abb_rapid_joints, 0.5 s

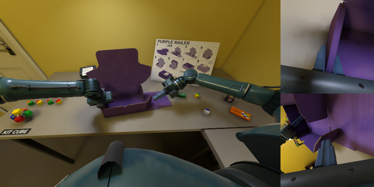R joints 63 64 -75 99 130 -58 14, 449 -182 62, 2 82 -58, 1 -58 -82, 0. L joints 98 30 -113 107 65 -65 85, 501 102 22, 42 0 -91, -1 -100 0, 9. Torso joints 292. Base. Head -13 43. Camera 108 -18 445, 71 -16 -69, -22 -98 0
T_ROB_R: MoveAbsJ [63.2,64.3,-74.8,98.5,130.1,-57.8,14.0], vmax, fine, tool0;
T_ROB_R: g_MoveTo 0.0;
T_ROB_L: MoveAbsJ [97.6,30.4,-113.3,107.3,64.5,-65.2,84.8], vmax, fine, tool0;
T_ROB_L: g_MoveTo 9.1;
Set_torso [292.0];
Set_base [0.0,0.0,0.0];
Set_head [-12.6,43.5];

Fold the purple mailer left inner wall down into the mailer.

T_ROB_R: MoveAbsJ [65.7,54.7,-78.0,100.5,122.6,-50.9,24.8], vmax, fine, tool0;
T_ROB_L: MoveAbsJ [96.7,30.2,-113.9,107.2,62.7,-64.5,85.7], vmax, fine, tool0;
T_ROB_L: g_MoveTo 0.0;
Set_torso [290.8];
Set_base [0.0,-0.1,0.0];
